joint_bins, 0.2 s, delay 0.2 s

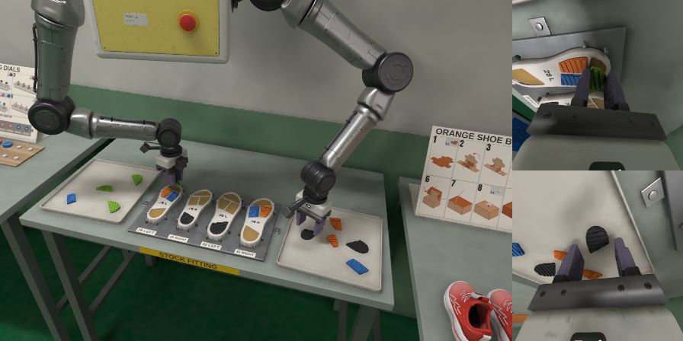R joints 1 64 -113 101 -29 -43 -16, -92 -396 45, 0 0 -100, 66 75 0, 51. L joints -1 24 -81 106 2 -83 142, 84 44 67, 0 1 -100, 86 -50 0, 25. Torso joints 630. Base. Camera -895 -210 767, 83 -2 -55, 1 -100 5

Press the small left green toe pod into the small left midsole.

127 125 129 123 127 130 130 139 128 127 128 124 128 131 128 33 128 128 128 128
